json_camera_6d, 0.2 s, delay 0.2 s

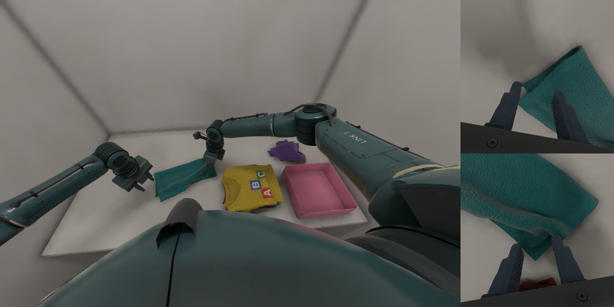R -88 54 693, -20 64 74, 28 -69 67, 37. L -329 117 601, -1 53 85, 49 -73 47, 39. Base. Head -14 50. Camera 1400, 0 -64 -77
{"right": {"position": [-0.088, 0.054, 0.693], "rotation": [-0.940, -0.339, 0.039, 0.276, -0.688, 0.671], "gripper": 0.037}, "left": {"position": [-0.329, 0.117, 0.601], "rotation": [-0.872, -0.420, 0.251, 0.489, -0.735, 0.471], "gripper": 0.039}, "base": [0.000, 0.000, 0.000], "head": [-0.245, 0.873]}

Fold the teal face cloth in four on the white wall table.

{"right": {"position": [-0.094, 0.023, 0.653], "rotation": [-0.910, -0.405, 0.089, 0.369, -0.695, 0.617], "gripper": 0.040}, "left": {"position": [-0.340, 0.093, 0.568], "rotation": [-0.905, -0.377, 0.195, 0.424, -0.780, 0.460], "gripper": 0.039}, "base": [0.000, 0.000, 0.000], "head": [-0.245, 0.873]}
